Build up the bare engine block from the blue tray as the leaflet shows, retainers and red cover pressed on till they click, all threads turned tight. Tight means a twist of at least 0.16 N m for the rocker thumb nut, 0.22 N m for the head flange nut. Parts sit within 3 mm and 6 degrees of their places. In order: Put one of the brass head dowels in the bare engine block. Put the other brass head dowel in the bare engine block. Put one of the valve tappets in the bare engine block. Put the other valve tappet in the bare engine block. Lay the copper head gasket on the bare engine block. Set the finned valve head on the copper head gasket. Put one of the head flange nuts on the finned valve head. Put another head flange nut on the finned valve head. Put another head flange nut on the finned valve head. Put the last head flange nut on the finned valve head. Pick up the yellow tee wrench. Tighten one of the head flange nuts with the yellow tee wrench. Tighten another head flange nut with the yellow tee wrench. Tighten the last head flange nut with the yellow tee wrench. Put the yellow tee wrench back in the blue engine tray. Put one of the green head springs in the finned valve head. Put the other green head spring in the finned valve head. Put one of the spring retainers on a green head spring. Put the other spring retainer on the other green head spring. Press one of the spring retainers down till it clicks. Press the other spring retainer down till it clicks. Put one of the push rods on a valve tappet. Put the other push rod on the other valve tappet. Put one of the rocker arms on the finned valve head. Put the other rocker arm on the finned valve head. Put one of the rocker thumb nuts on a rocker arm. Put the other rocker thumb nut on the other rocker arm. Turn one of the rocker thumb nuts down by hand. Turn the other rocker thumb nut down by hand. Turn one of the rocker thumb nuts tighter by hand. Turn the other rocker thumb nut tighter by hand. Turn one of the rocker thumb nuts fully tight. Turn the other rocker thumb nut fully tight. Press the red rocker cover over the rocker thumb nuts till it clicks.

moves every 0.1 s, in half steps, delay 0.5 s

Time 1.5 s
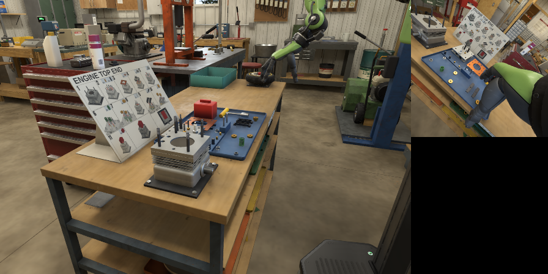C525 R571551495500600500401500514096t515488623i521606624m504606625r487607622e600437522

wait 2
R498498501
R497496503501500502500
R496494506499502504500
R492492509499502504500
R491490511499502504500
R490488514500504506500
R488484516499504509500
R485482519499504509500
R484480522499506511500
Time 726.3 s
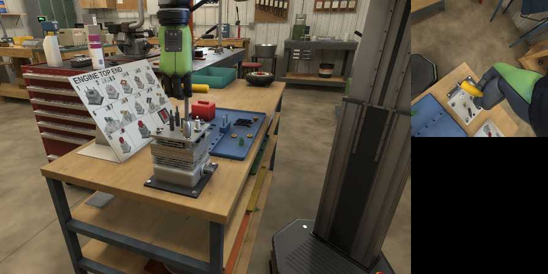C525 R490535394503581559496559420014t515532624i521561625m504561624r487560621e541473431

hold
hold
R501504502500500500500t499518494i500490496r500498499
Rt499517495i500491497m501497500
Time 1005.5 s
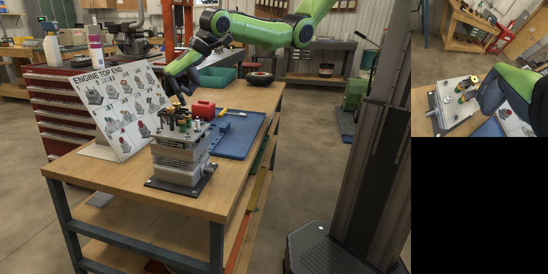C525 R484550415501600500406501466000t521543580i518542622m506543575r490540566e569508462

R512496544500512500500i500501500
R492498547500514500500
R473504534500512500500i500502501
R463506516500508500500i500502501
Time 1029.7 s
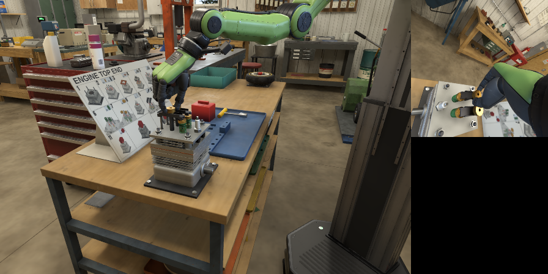C525 R478550407489598515423501437010t515529625i515564626m506544575r490540566e564500454

Rt502527489m500500497
R499498498497508497500m500500497r500501497
R499498498491514492500t503526490m500500497
R501498497489520491500t504527489i498475488m500500497r500501497
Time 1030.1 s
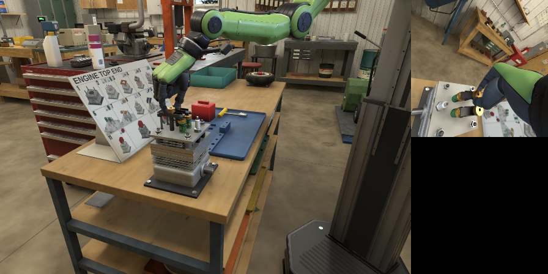C525 R478550407488598515422500437007t516531624i516562625m506544571r490540563e564500454

R499498498487524492500
R500498500485526492500t507527490i499476489m500500497r500501498
R499498503485526492500t510527490i503477490m500501498
R499498503485526492500
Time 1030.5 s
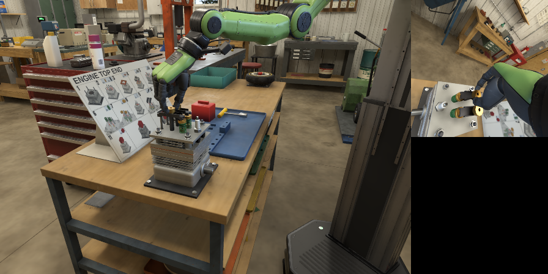C525 R478550408489598514421500439007t515531624i522561625m506544568r490540559e564500455

R500498500483526493500t510524491r500501500
R501498497484526495500t511528488i495474487
R501498497484524495500t513537481i497466480
R500498500482524497500t515539479i500464478
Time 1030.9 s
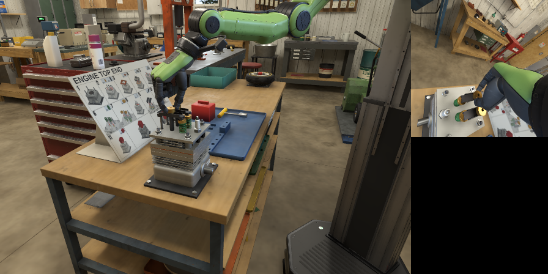C525 R478550407497600505412500453007t511531624i518561625m506544564r490542556e563500455

R499498504482526497500t515535483i504469484
R499498504480526498500t513531486i504475488
R501498504480524498500t510527489i504478491
R501498502481524500500t508524491i503481493
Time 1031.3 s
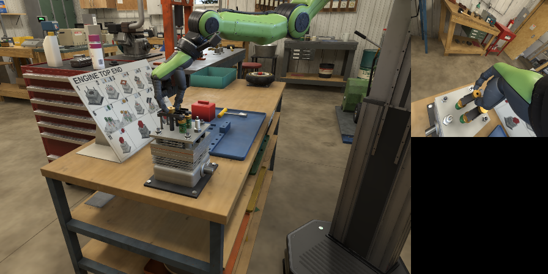C525 R478550408503600493405500470005t511532624i524560625m506545563r490543556e563501456

R501500502479524500500t507522492
R501498504481520500500i503482493
R500500506485516500500t500518493
Rt492512495i503479491
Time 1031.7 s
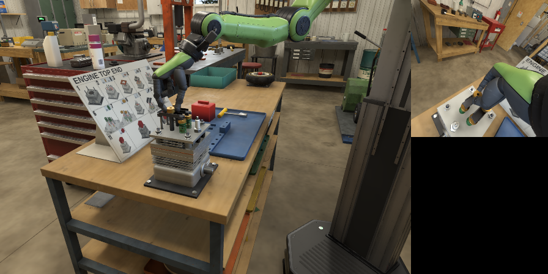C525 R478550408503598479401500488007t517531624i516561625m506545563r490543556e565503458

Rt493505498i503481492
Rt495505497i504480491
R509504503501500497500t495506498i502480491
Rt493503500i498485494
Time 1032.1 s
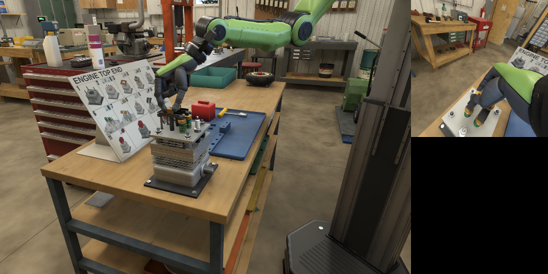C525 R478550407498594465400500504000t526541621i516560625m506545563r490543556e568506461

R505510503t492486506i498506502m500499511r500497510
R505508503t492480506i498510502m500499508r500498507
R506496504504498499500t493477505i498516502r500499506
R503486503508496498500t494478503i498513501m500500502r500500503
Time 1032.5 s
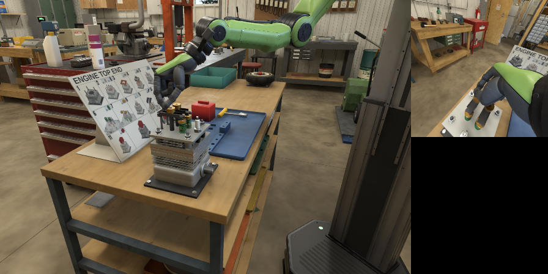C525 R477549408496592462400500508000t524549618i521556624m506545563r490543556e568507461

R502488499514488498500t495482501i499506500m500500503
R498490494519480500500t499495500i500501500
R500498494521476500500t500501500
R501498496523474501500
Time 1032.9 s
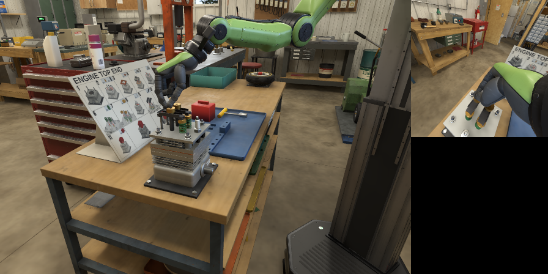C525 R477548407496592462400499509000t520543621i516559625m507544571r490540563e568507461

R501498496523472501500
R499500496522470503500t501501500
R501500496521470506500
R501498496519470507500
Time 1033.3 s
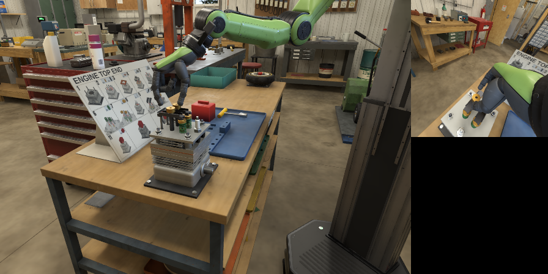C525 R478546408500595470400500500022t514520624i515571626m507544574r490540566e567505460

R501498496519470507500
R501500496519472507500
R503500497514476506500
R503500497512482505500
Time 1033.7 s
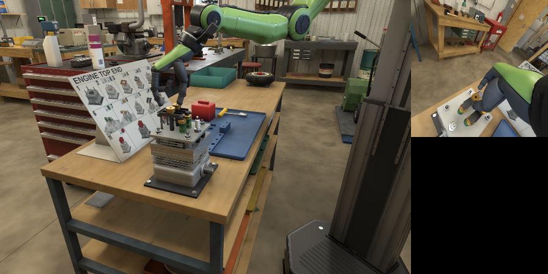C525 R478546408503599486402500480019t515523624i515570626m507544574r490540566e564501457

R501500497507488502500
R499498498503496501500
R500500500
hold
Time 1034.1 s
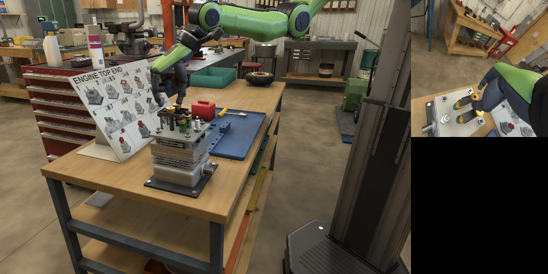C525 R478546407499600502410500457019t515523624i515570626m507544574r490540566e563500455

hold
hold
R500508500
R500518500
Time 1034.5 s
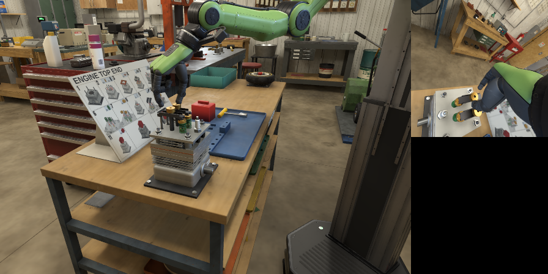C525 R478546407497600507413500451019t515523624i515570626m507544574r490540566e563499455

R502520499
R501518497498500501500
R500512500
R500504500
hold
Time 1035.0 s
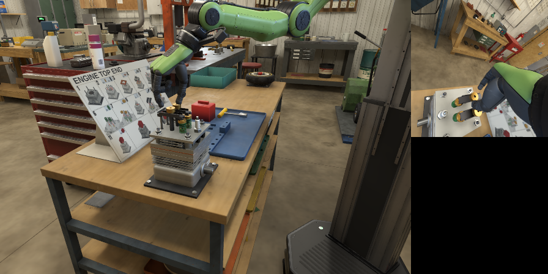C525 R478547407497600506413500451019t515523624i515570626m507544574r490540566e563499455

hold
Rt500508500i500494500
Rt500510500
Rt500505500i500494500
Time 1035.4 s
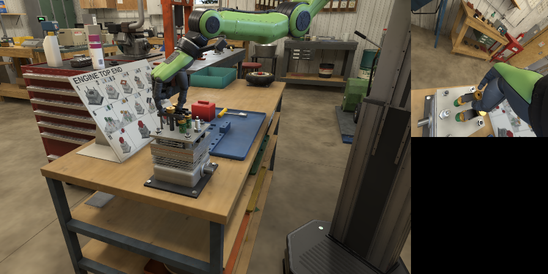C525 R478550407497600506413500451019t515523624i515570626m507544574r490540566e563500455

Rt500500499i500498499
Rt501511496i502488496m500500499r500500499
Rt502523492i504478491m500500497r500500497
Rt504535484i506467484
Rt506542479i507463479m500500497r500500497
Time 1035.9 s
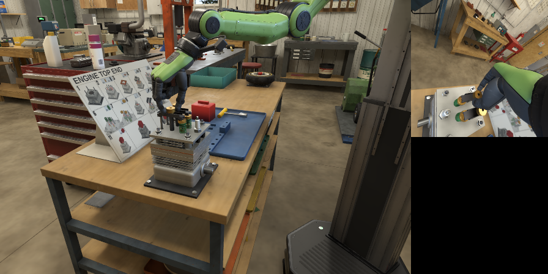C525 R478550407497600506413500451011t515529625i515565626m507544574r490540566e563500455

Rt506542478i507462478m500500497r500500497
Rt507543477i508461477m500500497
Rt507542477i508462477m500500497r500501497
Rt507540479i508463479m500500497
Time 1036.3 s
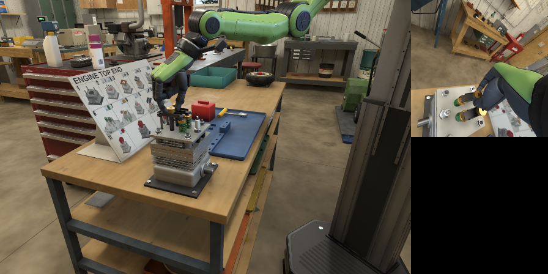C525 R478551407497600506413500451008t515530624i517561624m507544572r490540564e563500455

Rt506538481i507465481m500500497r500501497
Rt506536483i507467483m500500497
Rt506534484i506469485m500500497r500501498
R498498501497504499500t506532486i506472487m500501498
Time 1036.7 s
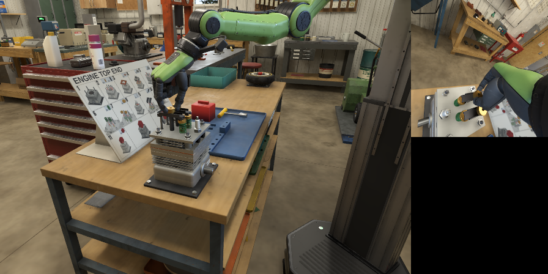C525 R478550407497600506413500451007t514531624i516561624m507544568r490541560e563500455

R498498501492512496500t505530488i505473488r500501499
R499500503490518495500t505529488i505474488
R497500503487520494500t506528489i505475489
R497500503486522494500
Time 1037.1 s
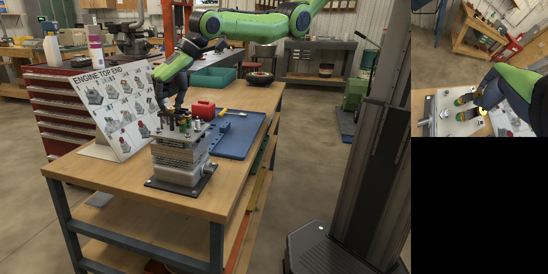C525 R478550407497600506413500451007t514531624i516561624m507544564r490542557e563500455

R497498505486524494500t507530488i505474489
R499500504486522496500t508530488
R498500507486522496500
R498500507484522497500t509529488i505476489
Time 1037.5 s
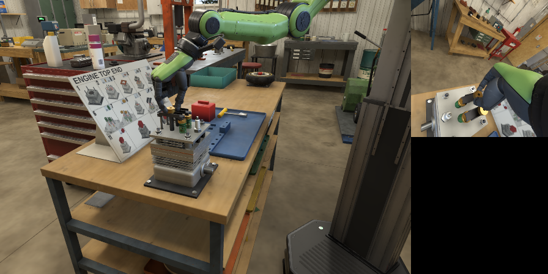C525 R478550407500600499408500461008t513530624i515561624m507545563r490543556e563500455

R498500507484522497500
R499500509482522497500
R499500509483522499500t513528489i505476490
R501500504481522500500t513530488i505476490
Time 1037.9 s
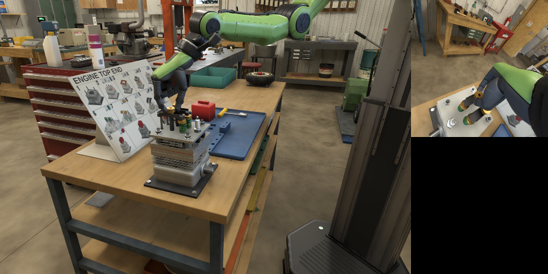C525 R478550407503599488403500476008t512530624i516561625m507545563r490543556e564501457

R501502504481522500500t509530487i505475489
R501502504481520500500t508531487i505474489
R501502504481520500500
R501504504482518502500t510530487i505473488
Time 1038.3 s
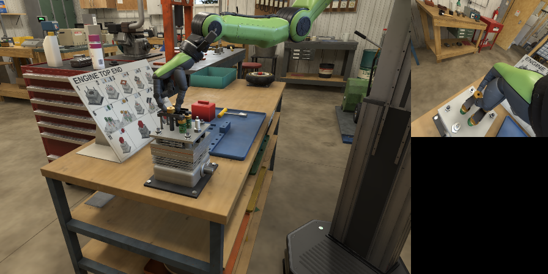C525 R478550408502597478400500490008t512530624i515561624m507545563r490543556e565503458

R499504504484516501500
R499504504488510502500t512528489i504474488
hold
R498504501498502501500t512526490i503474489
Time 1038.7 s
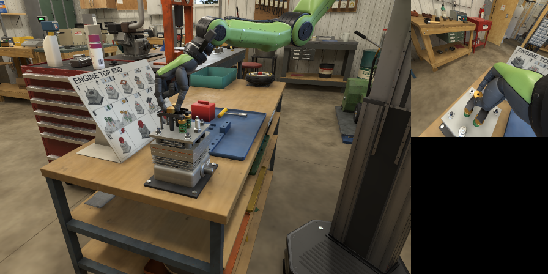C525 R478550408498593464400500506007t512531623i516562625m507545563r490543556e568506461

hold
hold
Rt513525490i501473488
hold
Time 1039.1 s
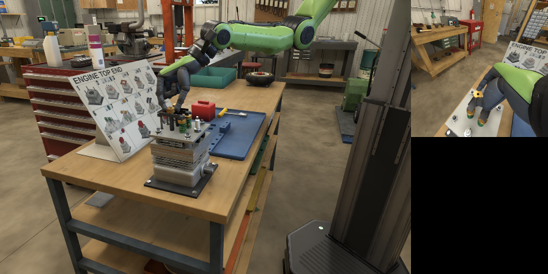C525 R478550408493589455401500515007t512532623i517562625m507545563r490543556e570509463

hold
Ri504476490
hold
hold
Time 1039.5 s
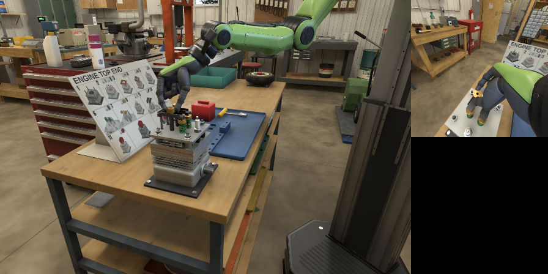C525 R478550408493589455401501515006t513532623i520562626m507545563r490543556e570509463

Rt507520493i503482493
Rt503507498i501494498
Rt500499500i500501500
Rt501498500i500502500
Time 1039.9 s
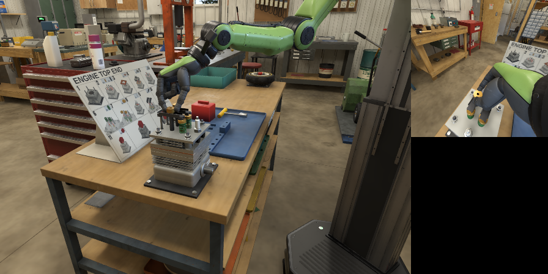C525 R478550408493589455401500515007t516531624i515562625m507545563r490543556e570509463

Rt501497500i500503500
Rt501496500i500504500
Rt500494500i500506500m500498503r500498504
Rt500496500i500507500m500499506r500497506
Rt499498500i499506500m500500506r500498507
Rm499500506r500500506
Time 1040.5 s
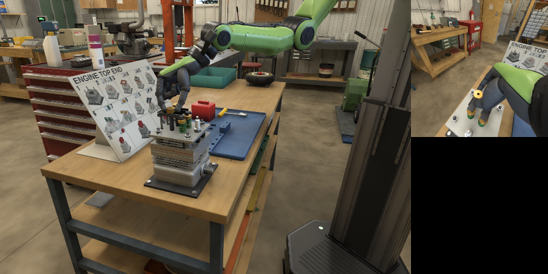C525 R478551408493589455401500515011t515529624i515565625m507545563r490543556e570509463

R500500500t500502500i500499500m499500506
Rt500507499i501493499m500500503r500500501
Rt500512498i501488498m500500497r500500497
Ri501490498m500500497
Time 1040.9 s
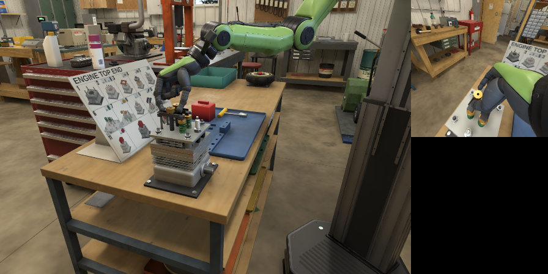C525 R478550408493589455401500515019t516523624i515571625m507544567r490540561e570509463

Rt499494501i499504501m500500502r500500502
Ri499507502m500499503
Rt500492502i499506502m500500502
R500500500504496499500t500495501i500501501m500500502
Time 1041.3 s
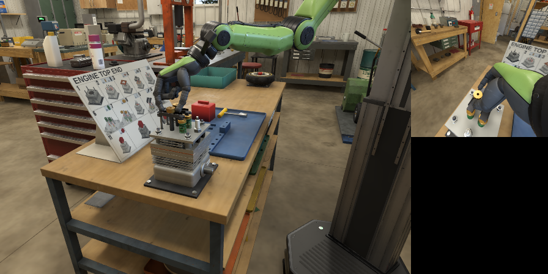C525 R478550408493589455401500515014t516528623i515568624m506544573r490541565e570509463

R499500498512490498500
R499500496518484498500
R498500494522478497500t498499500i500500499
R499500496525474498500t497499500
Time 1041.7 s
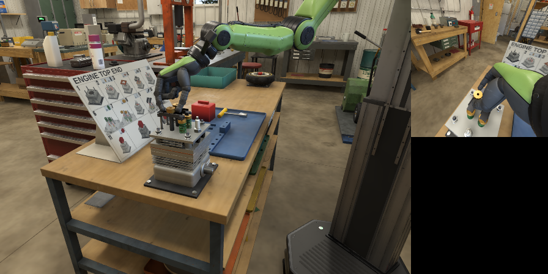C525 R478550408493589455401500515018t515524624i515570625m506543573r490540566e570509463

R501500496525472500500t496500500
R498500494524470503500
R498500494524470503500t500503499
R500500494522470503500t501508498i500496499m500500498r500500499
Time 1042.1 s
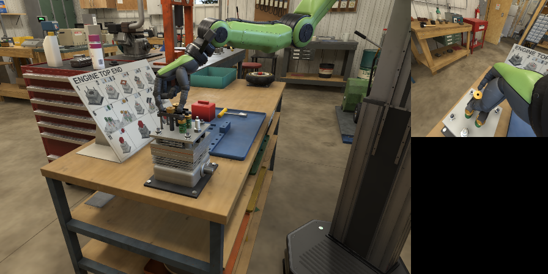C525 R478550408497593463400500507020t518522625i515570626m506543574r490541566e569507462

R500500494520470504500t502513497i501491498m500500497r500500497
R501498496521470506500t502514497i502487497m500500497
R501498496519470508500t500495501i499504501m500500502r500500501
R501498496517472507500t500493502i499507502m500500502
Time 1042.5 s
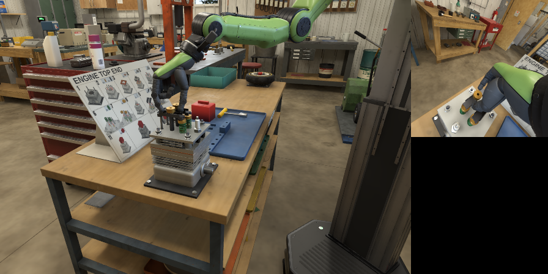C525 R478550408502598481401500486020t514522625i515570625m506543575r490541566e565503458

R501498496513478506500t499492501i499508502
R501500497508486504500t500497501i500502501
hold
Rt500501500
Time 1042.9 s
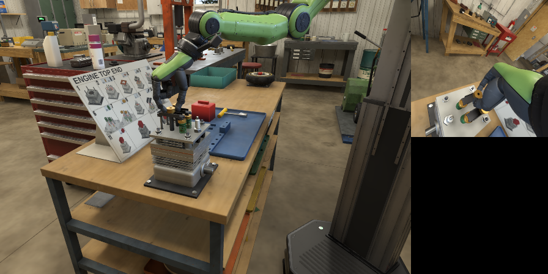C525 R478550408501600498407500464009t516530623i516564624m506543572r490541564e563500456

R500500500500500500500
hold
Rt500506500i500493500
hold
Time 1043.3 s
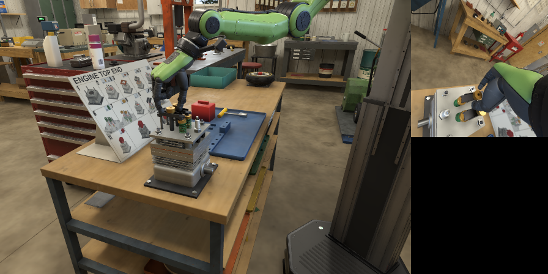C525 R478550407497600506413500451020t515522625i515571626m507543574r490541566e563500455

Rt500506500i500493500
Rt500505500i500495500
Rt500507498i501492498
Rt502520493i504480492m500500498r500500498
Rt503527489i505473488m500500497r500500497
Rt502523491i503477490m500500497
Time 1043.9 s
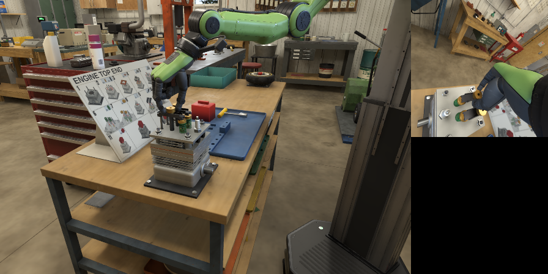C525 R478550407497600506413500451011t515528625i515564626m507543574r490541566e563500455

Rt502524491i503477490m500500497r500500497
Rt503525491i505476490m500500497r500500497
Rt503526490m500500497
Rm500500497r500501497
R500498500497504499500t503524491i504477490m500500497
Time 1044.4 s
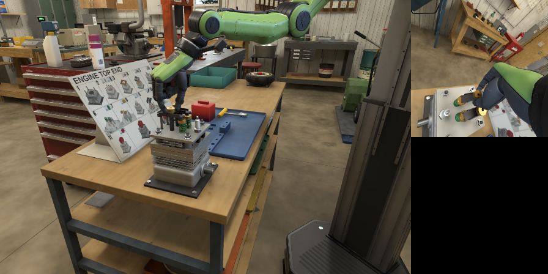C525 R478550407497600506413500451007t515530624i516561625m507543571r490541563e563500455

R500498500494510496500
R501498502490516495500t503523492i504478491m500500497r500501498
R499500503487522494500i504479491r500501498
R499500504486522494500t504522492m500501498r500501498
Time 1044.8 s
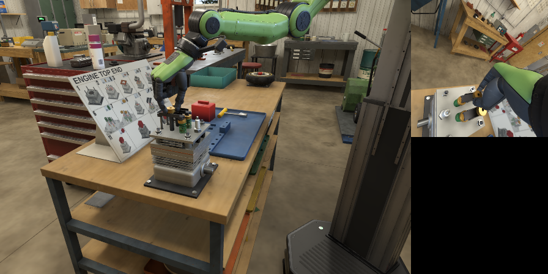C525 R478550407497600506413500451007t515530624i515561625m507544568r490541560e563500455

R499500504486522494500t505522493i503480492
R499500504486522494500t506522492i503480492
R499500504486522494500t507523492i504479492
R500500506484522497500
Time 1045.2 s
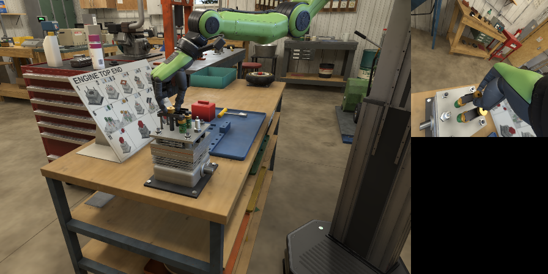C525 R478550407499600500409500459007t514530624i515561625m507544564r490542557e563500455

R501500504484522497500
R501500502484522497500
R501500502482522497500t509522492
R501500504483520499500
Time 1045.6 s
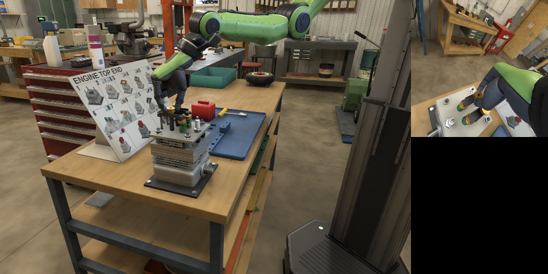C525 R478550407502600491404500473008t512530624i516561625m507544563r490543556e563501456

R501500504483520499500t513521493
R501502504481520500500
R501502504480520502500t516519493i498479491
R501502504480518502500t516516495i497482493
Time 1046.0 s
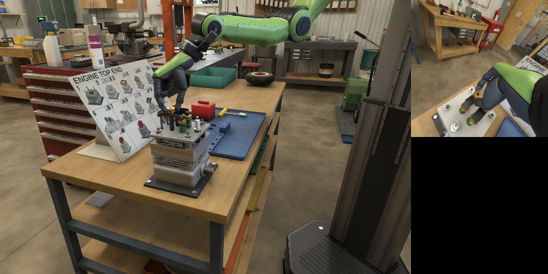C525 R478550408503598479401500489007t511531624i520560625m507545563r490543556e565503458

R501502502482516502500i499483493
R503500495486512502500t515516495i502485494
Rt514517495i502485495
Rt516521493i503482493
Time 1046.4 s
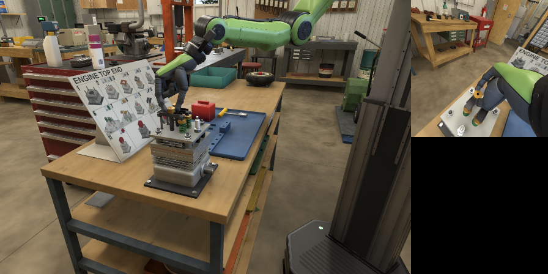C525 R478550408499594467400501503006t508532623i521561626m507545563r490543556e567506461

R500498485t516523491i504479491
Rt516523491i504478491
Rt516521492i504479492
Rt515519493i503480493
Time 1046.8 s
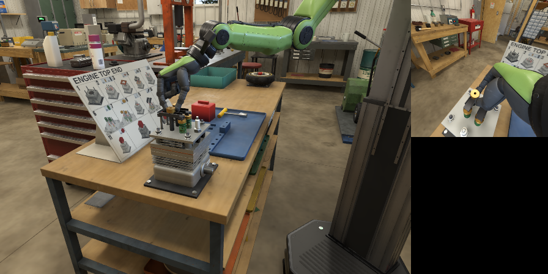C525 R478551410494590456401501515005t511533623i516560625m507544563r490543556e570509464

Rt514518494i502482493
Rt513515495i502484494
R498498486t512512497i502487496
Rt511509498i502489497
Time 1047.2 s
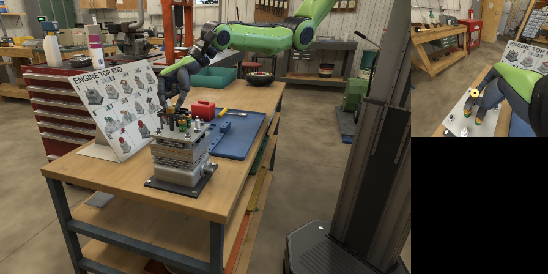C525 R478551410494589456401501515003t511534623i516560625m507544563r490543556e570509464

Rt510508498i501491497
Rt509506499i501492498
Rt509504499i501493498
Rt505502500i501497499
Rt501500500i500499500
Rt501499500i500501500
Rt502498500i500502500
Rt504496500i500503499
Rt506492501i500507499m500500502r500499502
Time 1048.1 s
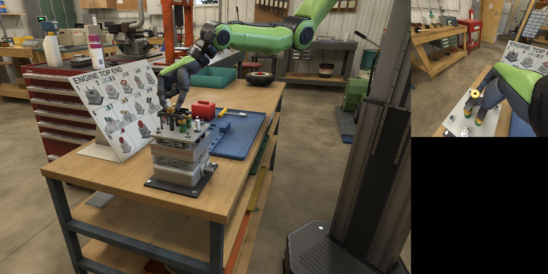C525 R478551410493589456401500515004t510534623i515560626m507544563r490543556e570509464

R501500496t510491502m500497504r500499505
Rt512491502m500498507r500499505
Rt513494502m499499507r500499506
Rt514496501m499501506r500499505
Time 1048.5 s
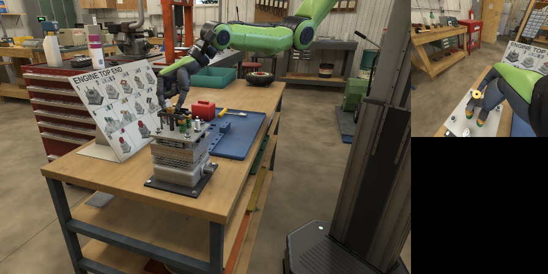C525 R478550409493589455401500515007t506532623i515563626m507544563r490543556e570509463

Rt514498501
Rt514500501r500499502
R499498492t514501500i500499500m500501501
Rt515502500m500501501
